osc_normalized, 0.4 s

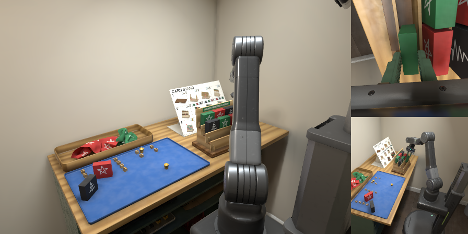R 434 -473 158, 15 -1 -99, 99 -8 15, 26. Base. Camera -268 495 618, 75 -56 -36, -60 -80 -2

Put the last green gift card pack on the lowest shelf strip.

[-0.008, 0.002, -0.017, 0.000, 0.000, 0.000, 1.00, 0.000, 0.000, 0.000]
